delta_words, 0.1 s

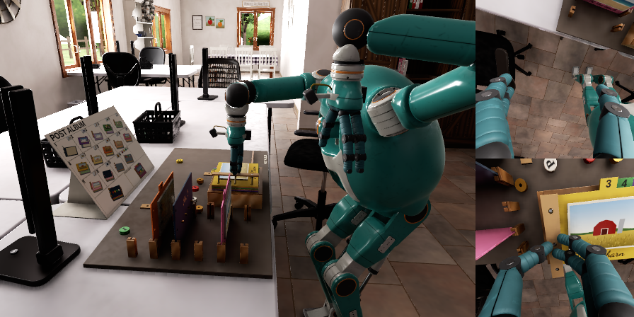R -3 398 954, -1 100 0, 11 0 99, 2, tips 0 -12 144, 12 12 148, -12 3 143. L 208 222 632, 0 100 0, -15 0 99, 126, tips 0 75 145, 12 -74 147, -12 -74 147. Base. Camera 1275, 0 35 94, 100 -1 0

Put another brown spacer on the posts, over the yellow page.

R down 5 close 2t500511495i500485493m500500499 B500500500
